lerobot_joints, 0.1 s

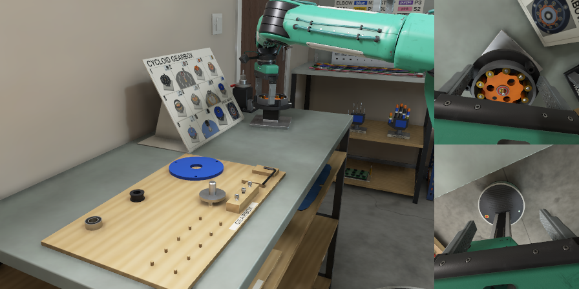R joints 142 42 -100 125 -44 89 -100, 347 -140 377, 0 1 -100, 0 -100 -1, 110. L joints 97 2 -107 60 -76 80 -70, 692 -48 101, 0 0 -100, 81 -58 0, 110. Torso joints 619. Base. Camera -23 1126 403, 59 -74 -33, -78 -62 0
{"right_j1.pos": 142.2, "right_j2.pos": 41.9, "right_j3.pos": -99.7, "right_j4.pos": 125.3, "right_j5.pos": -43.9, "right_j6.pos": 89.5, "right_j7.pos": -100.0, "right_grip.pos": 100, "left_j1.pos": 97.3, "left_j2.pos": 1.9, "left_j3.pos": -106.6, "left_j4.pos": 60.3, "left_j5.pos": -75.5, "left_j6.pos": 79.7, "left_j7.pos": -69.5, "left_grip.pos": 100, "t1.pos": 618.6, "forward.pos": 0.0, "left.pos": 0.0, "turn_left.pos": 0.0}

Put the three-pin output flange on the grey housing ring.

{"right_j1.pos": 142.2, "right_j2.pos": 41.9, "right_j3.pos": -99.7, "right_j4.pos": 125.2, "right_j5.pos": -43.9, "right_j6.pos": 89.4, "right_j7.pos": -100.0, "right_grip.pos": 100, "left_j1.pos": 99.2, "left_j2.pos": 3.4, "left_j3.pos": -105.8, "left_j4.pos": 62.3, "left_j5.pos": -74.8, "left_j6.pos": 81.1, "left_j7.pos": -69.1, "left_grip.pos": 100, "t1.pos": 618.6, "forward.pos": -0.1, "left.pos": 0.0, "turn_left.pos": 0.0}
